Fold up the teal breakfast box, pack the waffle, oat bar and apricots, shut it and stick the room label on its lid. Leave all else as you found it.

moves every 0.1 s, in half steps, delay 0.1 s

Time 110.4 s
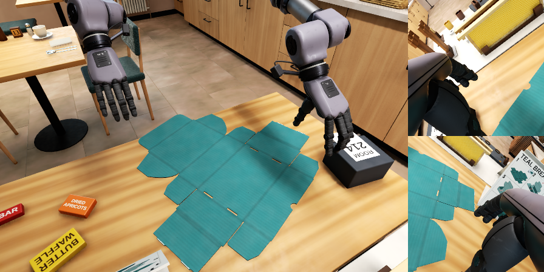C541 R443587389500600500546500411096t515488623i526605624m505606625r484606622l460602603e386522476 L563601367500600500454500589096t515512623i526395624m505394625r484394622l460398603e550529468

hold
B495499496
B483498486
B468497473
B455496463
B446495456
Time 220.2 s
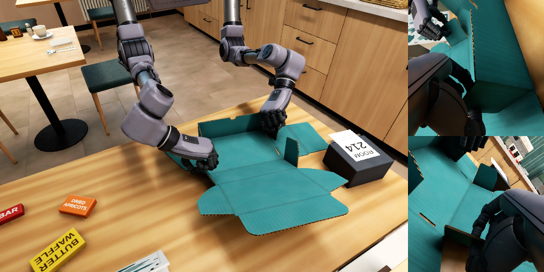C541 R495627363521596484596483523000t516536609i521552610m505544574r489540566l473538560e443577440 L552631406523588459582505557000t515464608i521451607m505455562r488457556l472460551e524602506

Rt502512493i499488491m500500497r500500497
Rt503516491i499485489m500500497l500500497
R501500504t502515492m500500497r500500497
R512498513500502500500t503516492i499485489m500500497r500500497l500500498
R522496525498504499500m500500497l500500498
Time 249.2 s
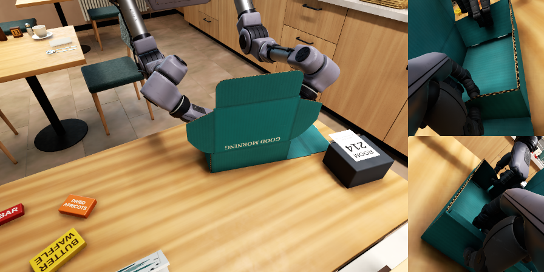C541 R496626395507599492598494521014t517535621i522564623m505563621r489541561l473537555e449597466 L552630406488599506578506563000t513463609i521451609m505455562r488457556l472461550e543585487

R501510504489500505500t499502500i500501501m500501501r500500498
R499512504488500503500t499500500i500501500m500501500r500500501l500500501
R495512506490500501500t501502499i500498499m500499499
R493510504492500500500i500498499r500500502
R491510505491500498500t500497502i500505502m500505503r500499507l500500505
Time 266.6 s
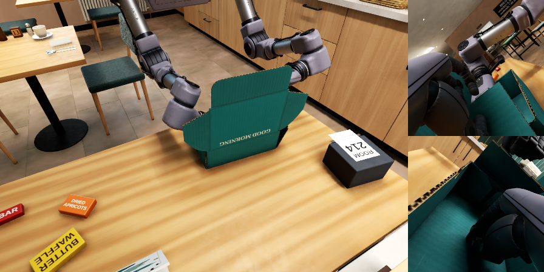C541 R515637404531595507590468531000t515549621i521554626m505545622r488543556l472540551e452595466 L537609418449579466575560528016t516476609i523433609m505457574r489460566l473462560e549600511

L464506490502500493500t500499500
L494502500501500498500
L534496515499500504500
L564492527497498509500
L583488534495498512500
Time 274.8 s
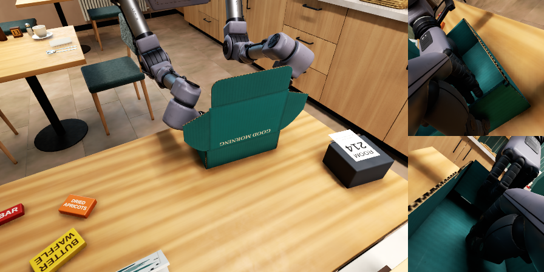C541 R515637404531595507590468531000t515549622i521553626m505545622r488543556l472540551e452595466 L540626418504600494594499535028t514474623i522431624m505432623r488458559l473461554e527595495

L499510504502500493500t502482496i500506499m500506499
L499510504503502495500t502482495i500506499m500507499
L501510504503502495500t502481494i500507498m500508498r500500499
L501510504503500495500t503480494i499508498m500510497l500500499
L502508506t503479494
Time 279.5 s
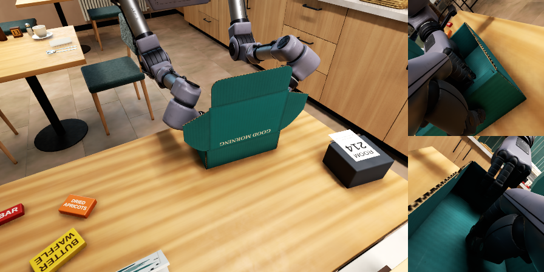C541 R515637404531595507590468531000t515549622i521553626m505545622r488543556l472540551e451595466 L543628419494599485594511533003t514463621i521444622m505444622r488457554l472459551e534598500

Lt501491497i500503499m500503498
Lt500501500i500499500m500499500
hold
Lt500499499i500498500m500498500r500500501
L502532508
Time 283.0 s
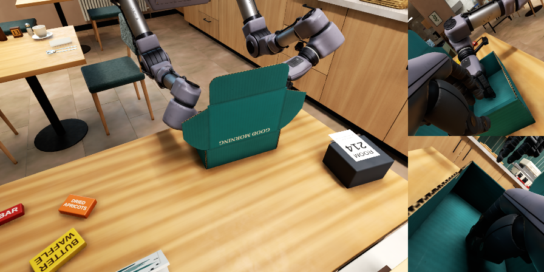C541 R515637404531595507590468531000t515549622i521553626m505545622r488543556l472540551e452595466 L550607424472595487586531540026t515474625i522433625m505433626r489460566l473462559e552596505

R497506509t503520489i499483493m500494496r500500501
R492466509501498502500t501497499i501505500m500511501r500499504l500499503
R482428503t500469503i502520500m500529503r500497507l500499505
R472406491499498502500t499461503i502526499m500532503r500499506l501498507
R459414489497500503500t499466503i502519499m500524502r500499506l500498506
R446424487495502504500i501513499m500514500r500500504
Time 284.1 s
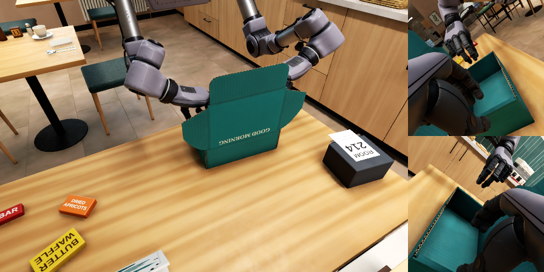C541 R492610401528596503592472527060t515509625i524584626m505584625r489540566l473538559e436598462 L550607424472595487586531540026t515474625i522433625m505433626r489460566l473462559e552596505

R404484493508514498500
R410490479508518500500t500497500i500503500m500504500
R422502454509524502500t500493500i501507500m500507500
R430516439507528504500t500491500i501508500m500509500
R431528435506530507500m500506500
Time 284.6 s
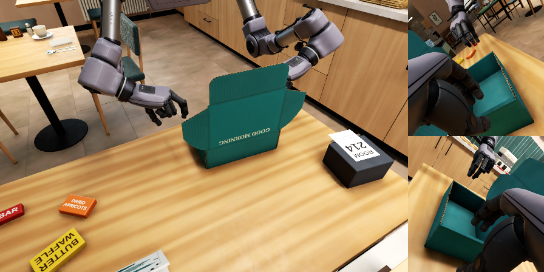C541 R468607396530595505595470510066t515507625i524587626m505588625r489540566l473538559e408597459 L550607424472595487586531540026t515474625i522433625m505433626r489460566l473462559e552596505

R427534438504528507500
R424536439504528505500
R418534443502528506500
R418532447500528508500
R417530452500528508500
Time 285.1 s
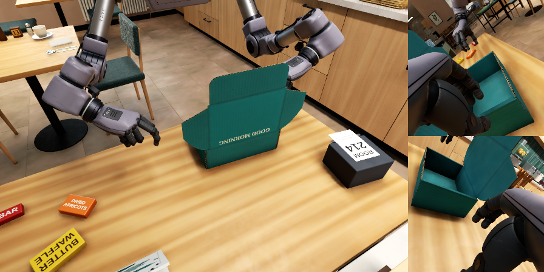C541 R448615379526597502595475483078t515500625i525593626m505593625r489540566l473538559e395591456 L550607424472595487586531540026t515474625i522433625m505433626r489460566l473462559e552596505

R414528455498528507500
R412524457498526507500
R410522458498526509500
R409518460497526509500
R408514465497524509500
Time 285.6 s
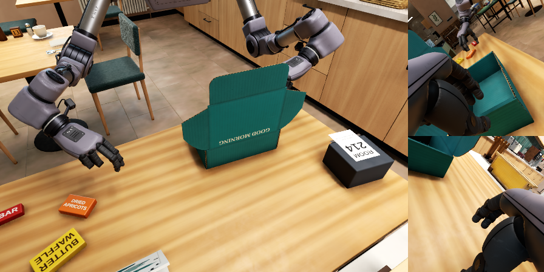C541 R424622366519598497590481460078t515500625i525593626m505593625r489540566l473538559e384586455 L550607424472595487586531540026t515474625i522433625m505433626r489460566l473462559e552596505

R405514468496524507500
R403510468494524508500
R400508473495524510500
R403504476495522510500
R400502479495522510500
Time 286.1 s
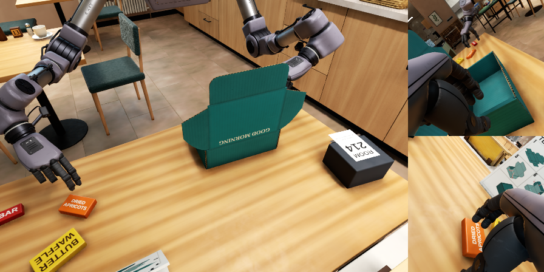C541 R399625357510599490580486441078t515500625i525593626m505593625r489540566l473538559e376580455 L550607424472595487586531540026t515474625i522433625m505433626r489460566l473462559e552596505

R401500481495524510500
R402498485495522510500
R400494488493522511500
R399490490493522511500
R400488492493520511500
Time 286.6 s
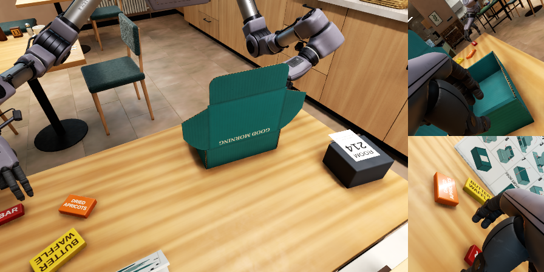C541 R371624352499599484567488427078t515500625i525593626m505593625r489540566l473538559e368573456 L550607424472595487586531540026t515474625i522433625m505433626r489460566l473462559e552596505

R426490495495516510500
R466494498
R494500500
hold
hold
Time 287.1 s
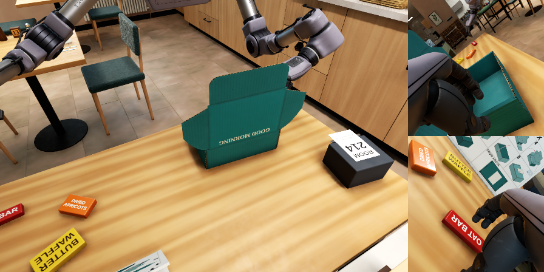C541 R355622351491598481559489420078t515500625i525593626m505593625r489540566l473538559e365569456 L550607424472595487586531540026t515474625i522433625m505433626r489460566l473462559e552596505

hold
hold
R504500499
hold
hold
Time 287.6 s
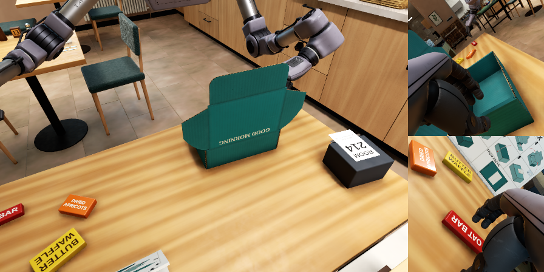C541 R356622351491598481559490420078t515500625i525593626m505593625r489540566l473538559e365569456 L550607424472595487586531540026t515474625i522433625m505433626r489460566l473462559e552596505

hold
B501500505
B505500518
B511500536
B516499552
B518499560
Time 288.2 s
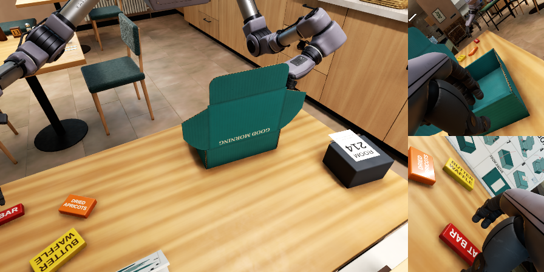C541 R366622344492598481563490423078t515500625i525593626m505593625r489540566l473538559e370570449 L556608427473595486584531545026t515474625i522433625m505432626r489460566l473462559e555596507

B518499562
B516500555
B512500542
B508500526
hold
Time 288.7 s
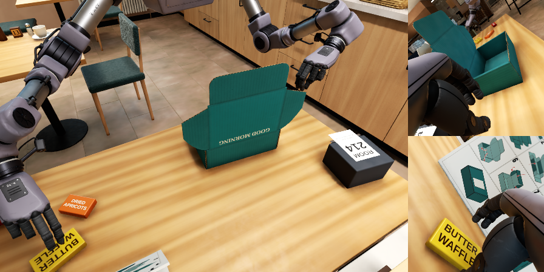C541 R412622318496598479577490437078t515500625i525593626m505593625r489540566l473538559e393570422 L581607439476595480573531561026t515474625i522433625m505433626r489460566l473462559e562596518

hold
hold
R500500500
hold
hold
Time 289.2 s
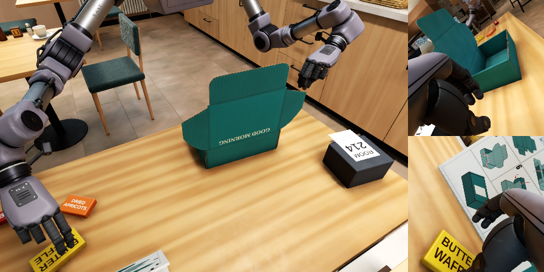C541 R415622317497598479578490439078t515500625i525593626m505593625r489540566l473538559e395570420 L582607440476595480572531562026t515474625i522433625m505433626r489460566l473462559e562596518

hold
R493472498
R488454493499502502500
R480484489497506503500
R483530491497506503500
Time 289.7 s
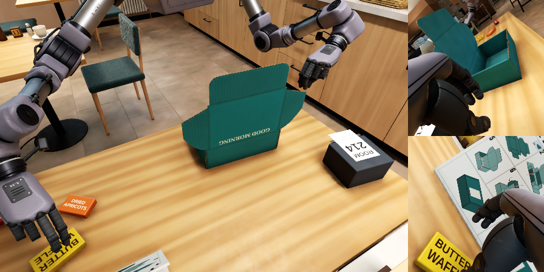C541 R414617316496598479578490438078t515500625i525593626m505593625r489540566l473538559e393567420 L582607440476595480572531562026t515474625i522433625m505433626r489460566l473462559e563596518

R493536496498504501500
hold
R498500499
hold
R500504500t500501500i500499500m500498500
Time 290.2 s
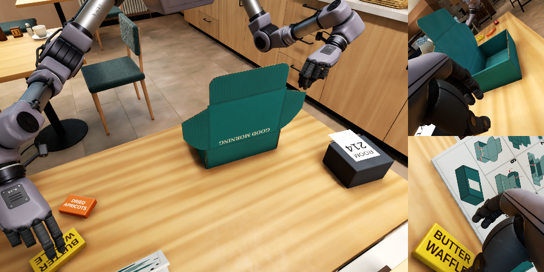C541 R411621315494597477576490436078t515500625i525593626m505593625r489540566l473538559e395569420 L582607440476595480572531562026t515474625i522433625m505433626r489460566l473462559e562596518

R499518496503502503500i500500499m500499500
R498536492506502507500t500506500i500498500m500497500r500500499l500500499
R500546492506502507500t500501500i500499500m500499500r500500501l500500501
R500546494506500507500t500501500i500498500m500499500l500500501
R499546496505500509500i500499500r500500501
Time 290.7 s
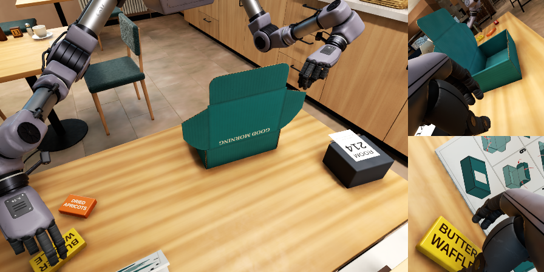C541 R411628314491598481576494435073t515503625i525591625m505591625r489540565l473538559e402570417 L582607440476595480572531562026t515474625i522433625m505433626r489460566l473462559e562596518

R499542498505500509500
R502528499
hold
hold
Rt500501500i500498500m500498500
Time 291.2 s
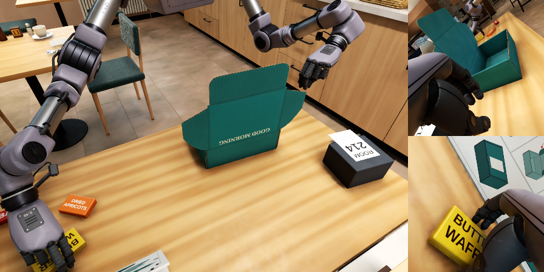C541 R411636313487598484576500435073t515503625i524590625m505591625r489540566l473538560e412568411 L582607440476595480572531562026t515474625i522433625m505433626r489460566l473462559e562596518

Rt500504500i499494500m500495500
Rt500507500i499491500m500492500
Rt500510500i499490500m500490500
Rt500510500i500495500m500495500
Rt500503500i500495500m500495500
